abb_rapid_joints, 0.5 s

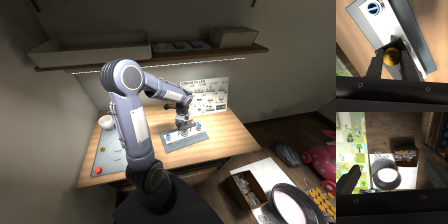R joints -20 -8 -25 102 -24 85 26, 326 -345 342, 0 0 -100, 47 88 0, 110. L joints 12 15 6 113 -27 52 -52, 391 287 173, 0 0 -100, 88 47 0, 27. Torso joints 556. Base. Head 43 47. Camera 30 54 749, 50 46 -73, 68 -73 0
T_ROB_R: MoveAbsJ [-20.0,-8.1,-24.7,101.8,-23.6,84.5,25.8], vmax, fine, tool0;
T_ROB_R: g_MoveTo 110.0;
T_ROB_L: MoveAbsJ [12.3,15.1,5.7,113.4,-27.4,52.4,-51.8], vmax, fine, tool0;
T_ROB_L: g_MoveTo 27.4;
Set_torso [556.0];
Set_base [0.0,0.0,0.0];
Set_head [42.9,47.2];

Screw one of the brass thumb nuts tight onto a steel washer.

T_ROB_R: MoveAbsJ [-20.0,-8.2,-24.6,101.9,-23.6,84.5,25.9], vmax, fine, tool0;
T_ROB_L: MoveAbsJ [20.2,15.5,15.0,113.5,-30.3,53.4,-115.1], vmax, fine, tool0;
T_ROB_L: g_MoveTo 25.4;
